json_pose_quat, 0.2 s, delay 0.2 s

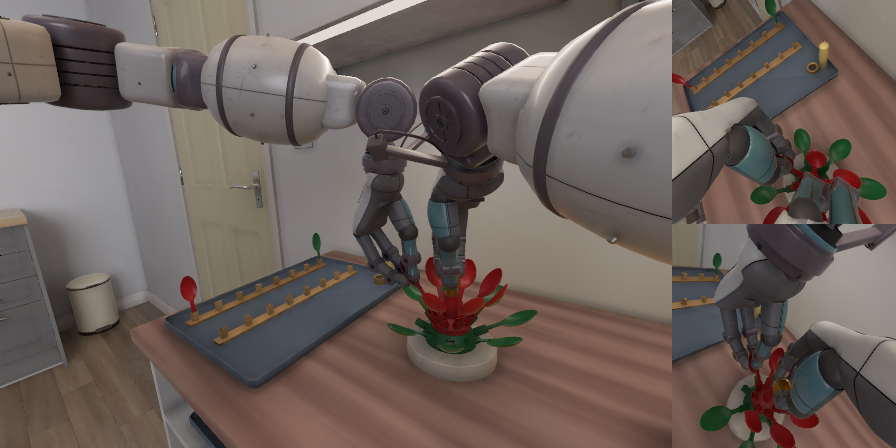R 784 51 138, 1 1 -100, 91 42 1, 17, tips 21 38 153, 33 74 154, 9 76 154. L 779 119 121, 4 -49 -87, -1 -87 49, 0, tips 21 -52 152, 33 -64 155, 8 -64 154. Base. Camera 348 -147 323, 70 68 -23, 68 -73 -7
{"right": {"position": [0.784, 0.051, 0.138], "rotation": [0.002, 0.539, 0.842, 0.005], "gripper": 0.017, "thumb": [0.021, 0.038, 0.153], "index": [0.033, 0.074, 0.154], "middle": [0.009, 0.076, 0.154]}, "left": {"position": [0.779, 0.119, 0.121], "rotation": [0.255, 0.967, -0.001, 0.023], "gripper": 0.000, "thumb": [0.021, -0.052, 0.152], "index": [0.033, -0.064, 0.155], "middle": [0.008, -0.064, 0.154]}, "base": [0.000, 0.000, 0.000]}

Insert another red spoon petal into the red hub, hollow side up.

{"right": {"position": [0.784, 0.053, 0.130], "rotation": [-0.002, 0.537, 0.844, 0.003], "gripper": 0.002, "thumb": [0.023, 0.055, 0.149], "index": [0.031, 0.067, 0.151], "middle": [0.009, 0.071, 0.152]}, "left": {"position": [0.780, 0.110, 0.106], "rotation": [0.255, 0.967, -0.002, 0.019], "thumb": [0.024, -0.074, 0.142], "index": [0.030, -0.051, 0.149], "middle": [0.007, -0.052, 0.148]}}
